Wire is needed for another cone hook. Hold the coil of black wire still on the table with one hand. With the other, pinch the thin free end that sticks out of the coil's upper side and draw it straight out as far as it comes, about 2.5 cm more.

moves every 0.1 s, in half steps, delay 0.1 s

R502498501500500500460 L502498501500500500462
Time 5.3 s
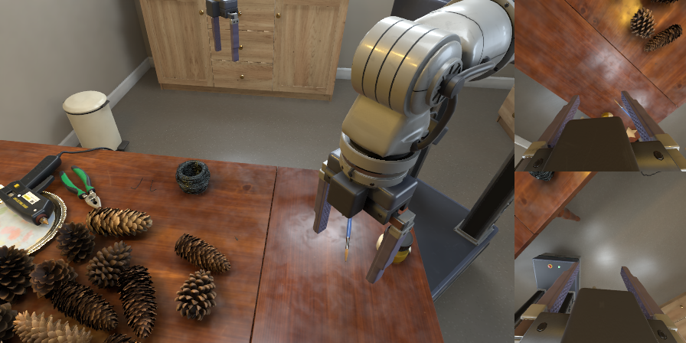C543 R478593471500600500441500581080e503531474 L528593310500600500441500581080e548531324

R499498496500498500460 L499498504
R497498490500496500460 L492498512
R491498478498488499500 L479498524
R487498466496482499460 L467498539500502500500
R478498448496474501460 L452498559
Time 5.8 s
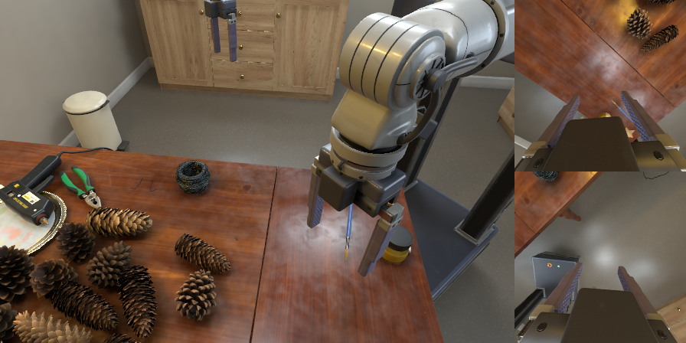C543 R477593468500600499437501577064e502531473 L525593313500600500441500581080e547531326

R472498433494466500467 L437498578500504500500
R469498426494460500500 L428498585
R467498423494458500500 L425498588500504500500
R467496423493460502500 L425498588
R467496423491460501500 L426498591501504503500
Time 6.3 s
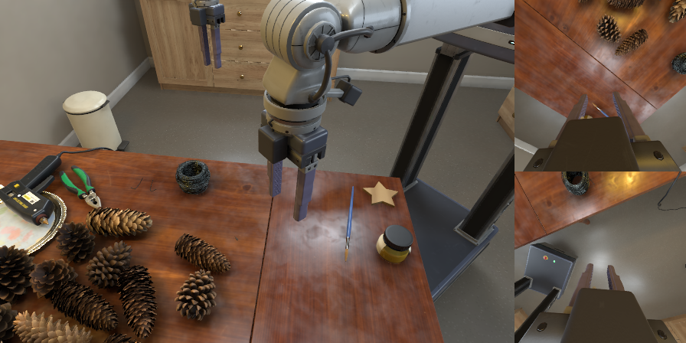C543 R470593452502600495416504554026e494531461 L509593332501600500443501582043e533531342

R467496423491460501500 L427498589
R467496423493460502500 L427498589500504500500
R467496423493460502500 L427498589500504500500
R466496421492458504500 L426498591
R467496423492460504500 L427498589502502501500
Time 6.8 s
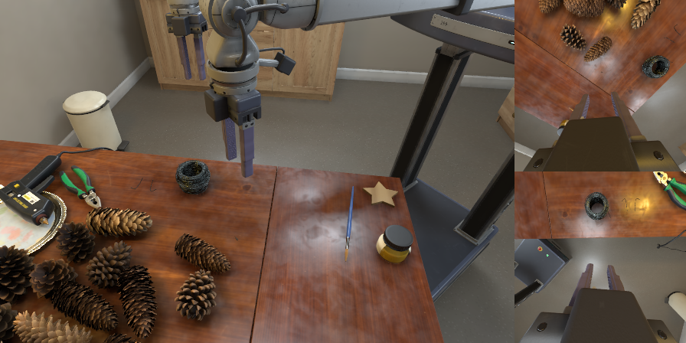C543 R462593434503599490404506526026e484531447 L492593352500600500445501584042e515531361

R469494424492460504500 L427498589502504501500
R467494423490460503500 L427498589
R466494421490460505500 L426498591499504502500
R471494431492464506500 L432496580
R478494442494470504500 L445496568500502500500
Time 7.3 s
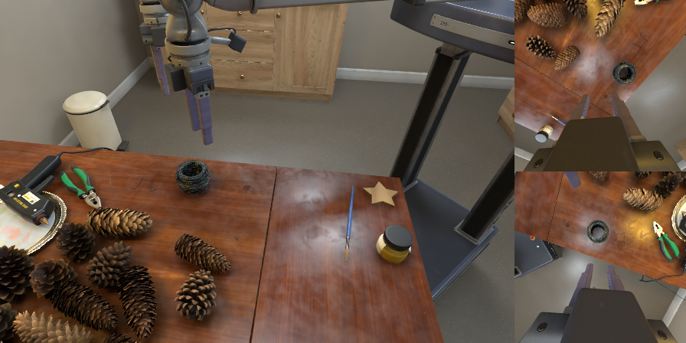C543 R452593413505599484401503488026e474531433 L472594377500600500448500585042e498531380

R485494457495478502500 L460496548500502500500
R490496473497486503500 L476496532
R496496486497492501500 L490496518
R500496494 L497496508
hold
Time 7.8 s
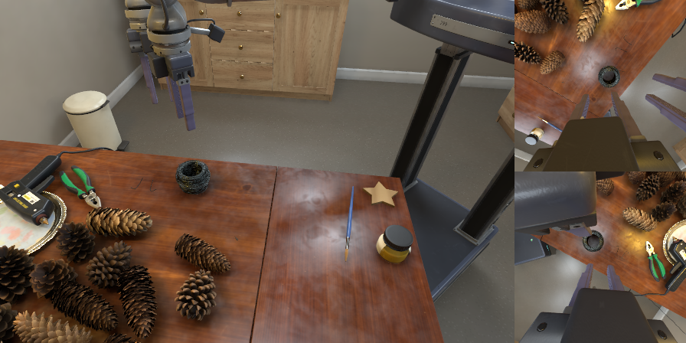C543 R449592405506598482404500473026e469531426 L464594386500600499449501586042e489531390

hold
hold
hold
hold
R502500501 L503500499
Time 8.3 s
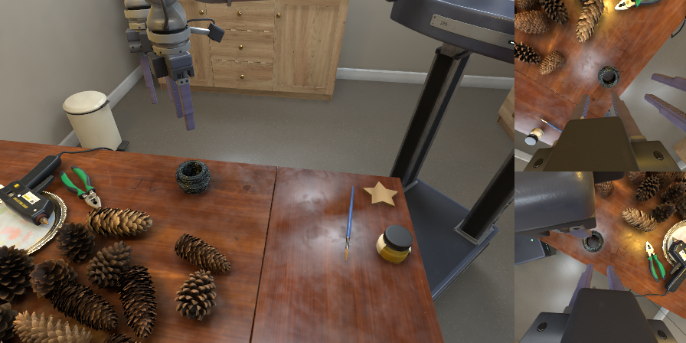C543 R449592405506598481404500473026e469531426 L464594386500600500449500586042e489531391

R502512501e503514499 L503512499e501514498
R503526499e503530499 L503526499e501530498
R503542499e503542497 L503542499e501542498
R503554499e503548497 L503554499e501548498
R502560501e504550495 L502560501e501550498
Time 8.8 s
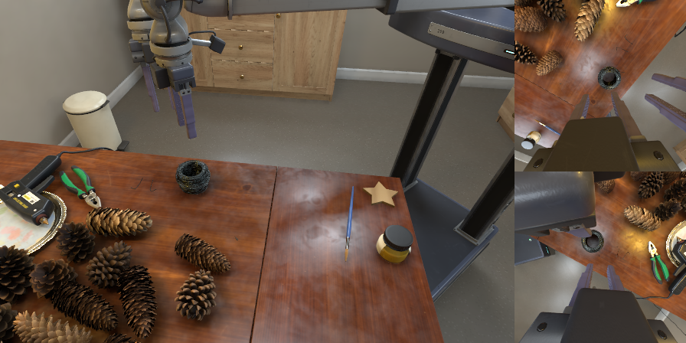C543 R449599405505598482404500473026e469536426 L464600386500600500449500586042e489536390

R502560501e503550497 L502560501e500550500
R502556501e503548499 L502558501e500548500
R503556499e503548499 L502558501e501548498
R503556499e503548499 L502558501e501548498
R503558499e503548499 L502558501e501548498
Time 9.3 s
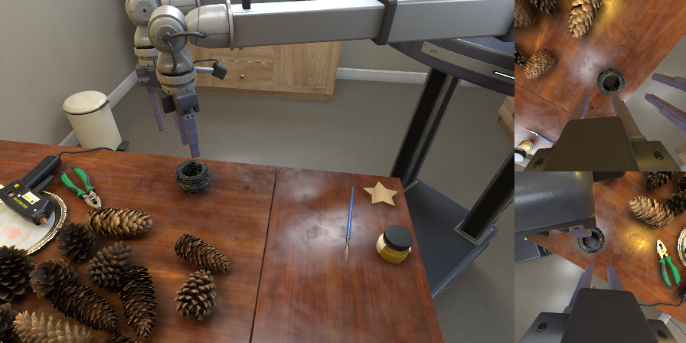C543 R449611405505598482404500473026e469548425 L463612386500600500449500586042e489548390

R502556501e503548499 L504558499e501548498
R502556501e502548501 L504556499e501548498
R502548501e501548503 L503550499e501548498
R502536501e501540504 L500536500e498540499
R502518501e501522503 L502518501e498522499
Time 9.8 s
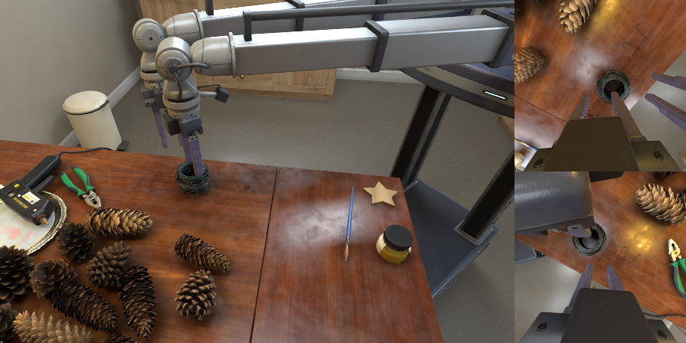C543 R449623405505598482404500473026e469561426 L464624386500600500449500586042e489561390

hold
R504494499
hold
hold
hold
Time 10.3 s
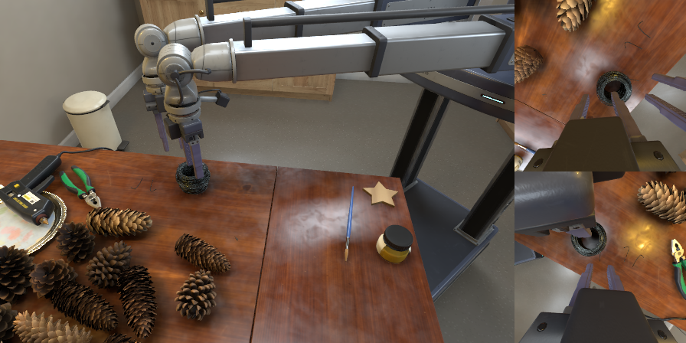C543 R449625405506598481404500473026e469563426 L464626386500600500449500586042e489563390

R502500501 L503500499
R502512501e503516499 L503512499e499516497
R502530501e503532499 L503530499e499532497
R502546501e501544496 L500546500e499544497
R503554499e501550496 L500554500e498550499
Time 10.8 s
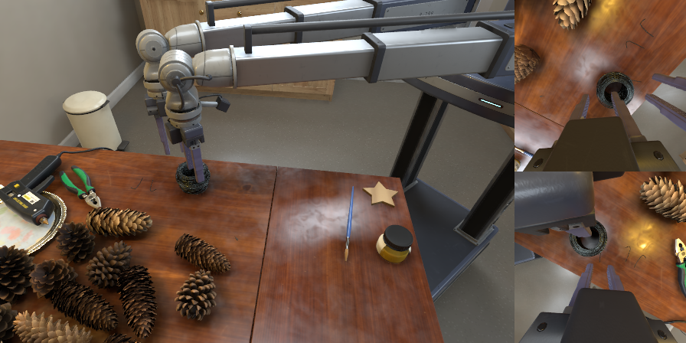C543 R449629405506598482404500473026e469566426 L464630386500600500449500586042e489566390

R503550499e501550498 L502550501e500550500
R503540499e500544500 L502540501e501544498
R502522501e499526502 L502522501e501526498
hold
hold
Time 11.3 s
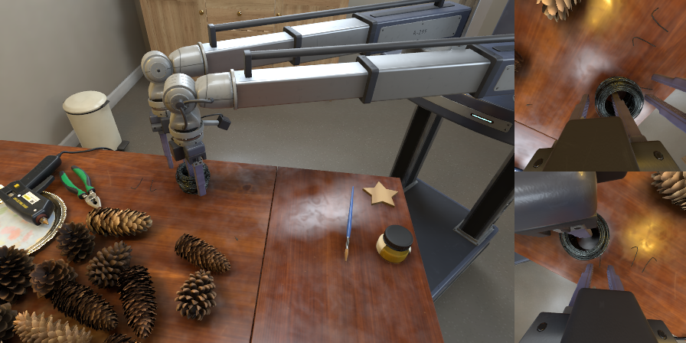C543 R449639405506598481404500473026e469577426 L463640386500600500449500586042e488577390

hold
hold
R503498499499500502490 L503498499500500500460
R503498497 L504498499500500500460
R505496493 L504496501502500501460
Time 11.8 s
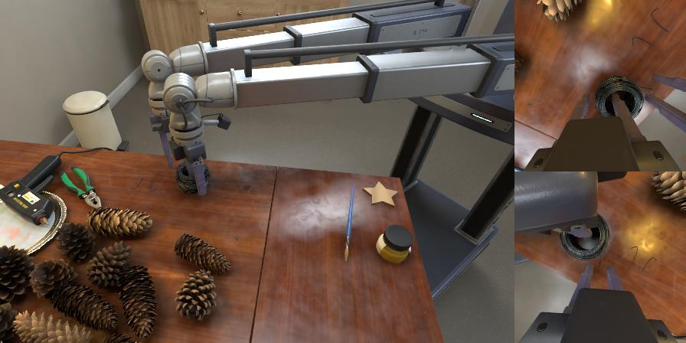C543 R449639405505598481404500473026e469577426 L464640386500600500449500586041e489577390

R505496491502500501500 L504496501502500501463
R505496491
R505498493
hold
hold
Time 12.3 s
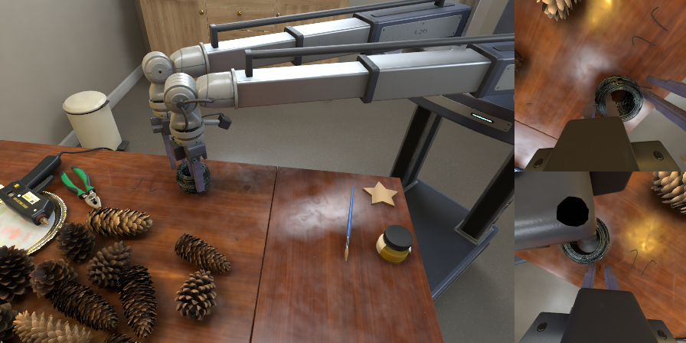C543 R449639404505598482404500473016e470577424 L464640386500600500449500586016e489577390

hold
hold
hold
R504496501
R504496501500500500484
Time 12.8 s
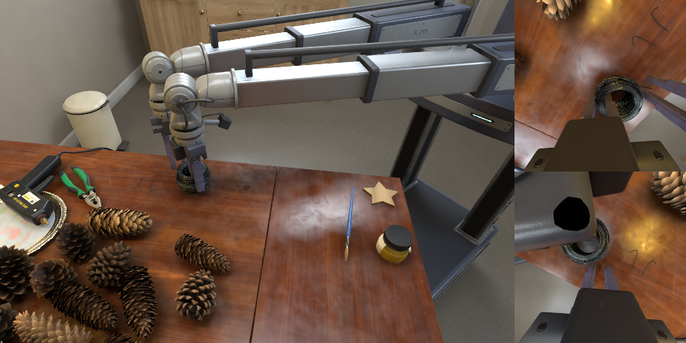C543 R449639403505598482404500473016e470577424 L464640386500600500449500586016e489577390

hold
hold
R503498499
hold
hold
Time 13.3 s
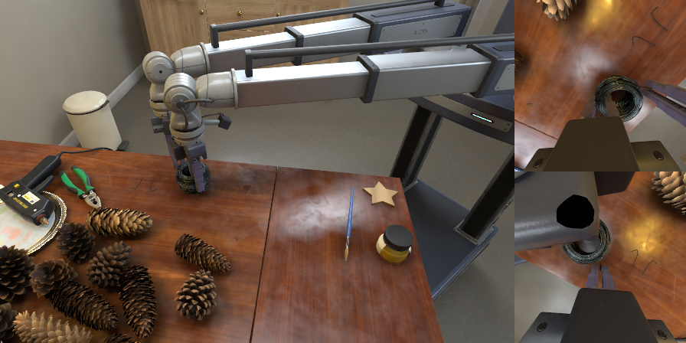C543 R450639404505598482404500473002e470577424 L464640386500600500449500586016e489577390

hold
R501496504
R501496509
R499498516
R497498520
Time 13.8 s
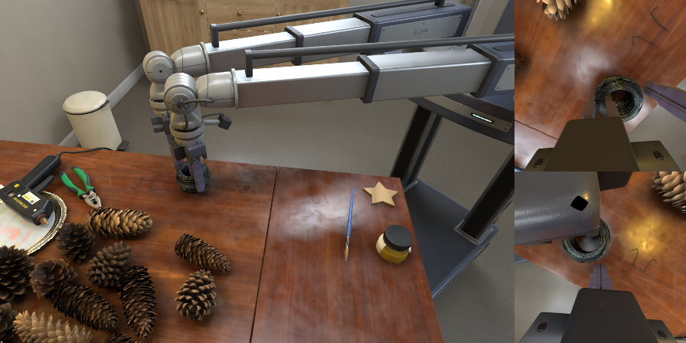C543 R450639405505598482404500473000e470577425 L464640386500600500449500586016e489577390

R496498524
R496498524
R497498520
R497498516
hold
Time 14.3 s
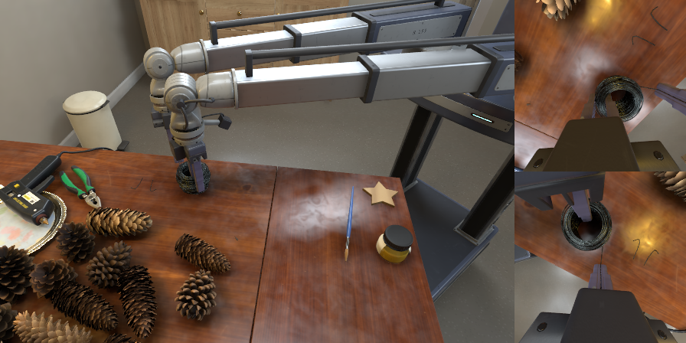C543 R448639410505598482404500473000e469577429 L464640386500600500449500586016e489577390

hold
hold
R501498503500500500526
hold
hold
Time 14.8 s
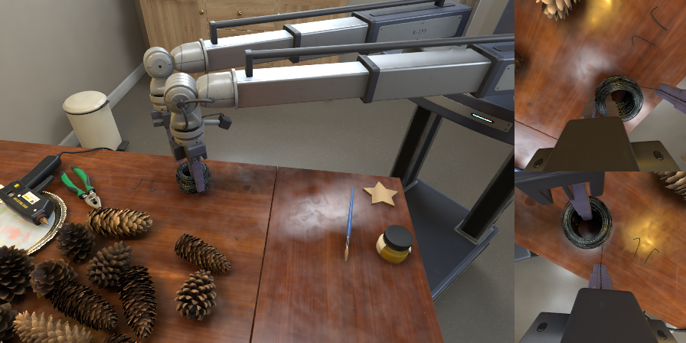C543 R448639410505598482404500473000e469577430 L464640386500600500449500586016e489577390

hold
hold
hold
hold
R501498498
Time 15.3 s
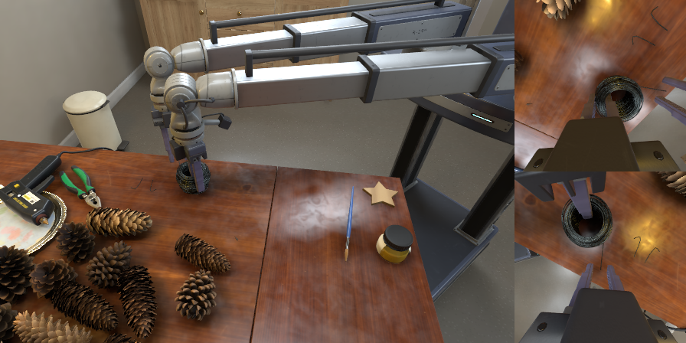C543 R448639411505598482404500473026e469577430 L464640386500600500449500586016e489577390

L502498501500500500526
hold
hold
hold
hold
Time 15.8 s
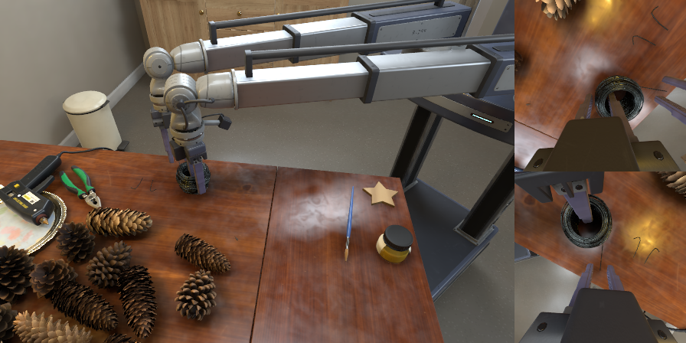C543 R448639410505598482404500473026e469577430 L464640386500600500449500586034e489577390

L503496499
hold
hold
L502496501
hold
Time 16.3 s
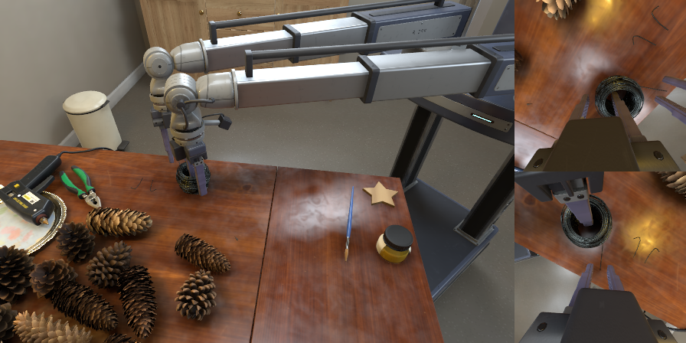C543 R448639410505598482404500473026e469577430 L464640386500600500449500586042e489577390

R504496499
hold
hold
hold
hold
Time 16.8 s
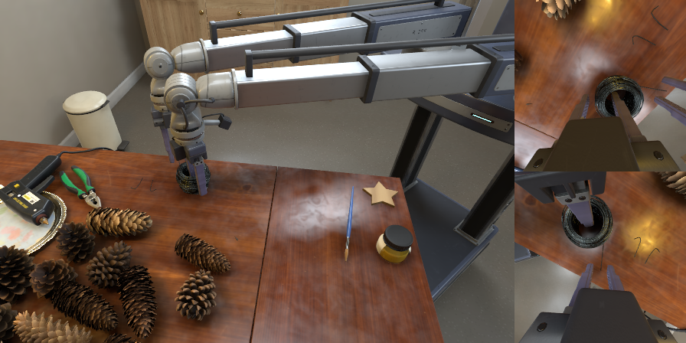C543 R448639410505598482404500473026e469577430 L464640387500600500449500586042e489577390

R502488501e500492500 L503490499e503492499
R502476501e500480500 L503476499e503480499
R502458501e500464500 L503458499e503464499
R503444499e499454502 L502444501e502454501
R503434499e498450506 L502434501e502450501
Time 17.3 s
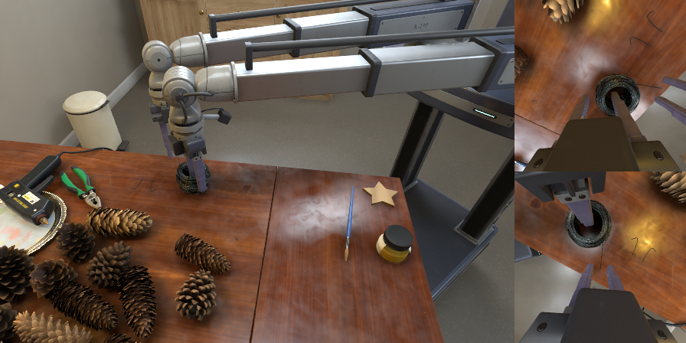C543 R448634410505598482404500473026e469574430 L464635386500600500449500586042e489574390

R502436501e499450504 L502436501e502450501
R502434501e501452504 L502434501e502452501
R502436501e499452502 L502434501e502452501
R503436499e499452502 L503434499e503452499
R502436501e500452500 L503436499e503452499
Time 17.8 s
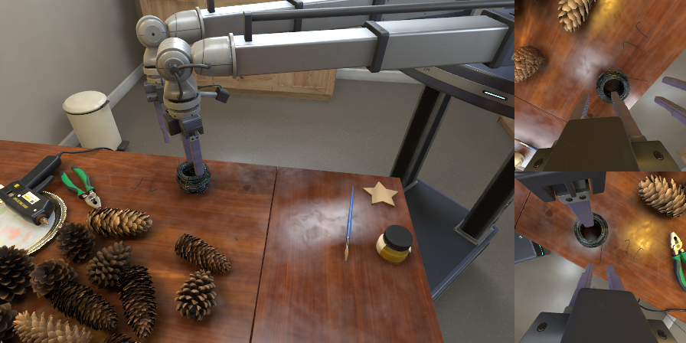C543 R448621410505598481404500473026e469561431 L464623387500600500449500586042e489561390

R503440499e501452498 L503438499e503452499
R502450501e502452494 L502448501e502452501
R503466499e501470496 L502466501e502470501
hold
hold
